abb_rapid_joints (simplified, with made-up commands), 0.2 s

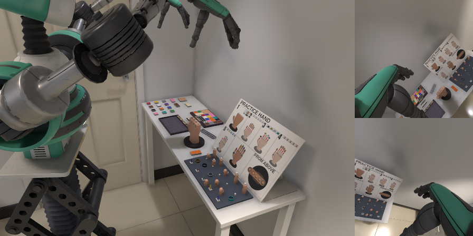R joints 123 16 -83 79 -96 95 -118, 491 15 630, 0 0 -100, 100 0 0, 96, tips 15 -12 123, 21 106 124, 4 106 125, -13 107 122, -28 104 102. L joints 14 109 18 97 107 -81 13, 406 435 617, 0 0 -100, -100 0 0, 96, tips 15 12 123, 21 -106 124, 4 -106 125, -13 -107 122, -28 -104 102. Torso joints 377. Base. Camera 318 -741 792, 8 88 -47, 100 -9 1
T_ROB_R: MoveAbsJ [123.2,16.5,-82.7,78.9,-95.7,95.0,-118.1], v10, fine, tool0;
T_ROB_R: g_MoveTo 96.0;
T_ROB_R: Set_thumb [14.9,-12.0,123.1];
T_ROB_R: Set_index [21.1,105.6,124.2];
T_ROB_R: Set_middle [3.9,106.3,125.3];
T_ROB_R: Set_ring [-12.6,106.7,121.6];
T_ROB_R: Set_little [-28.2,104.3,102.2];
T_ROB_L: MoveAbsJ [14.4,109.4,18.2,97.1,107.0,-81.4,12.7], v10, fine, tool0;
T_ROB_L: g_MoveTo 96.0;
T_ROB_L: Set_thumb [15.0,12.0,123.1];
T_ROB_L: Set_index [21.1,-105.7,124.2];
T_ROB_L: Set_middle [4.0,-106.2,125.3];
T_ROB_L: Set_ring [-12.6,-106.9,121.5];
T_ROB_L: Set_little [-28.2,-104.4,102.2];
Set_torso [376.6];
Set_base [0.0,0.0,0.0];

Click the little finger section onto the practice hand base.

T_ROB_R: MoveAbsJ [123.3,16.5,-82.7,78.9,-95.6,95.0,-118.2], v200, fine, tool0;
T_ROB_L: MoveAbsJ [14.5,109.4,18.2,97.1,107.0,-81.5,12.7], v300, fine, tool0;
Set_base [33.2,28.1,-3.0];
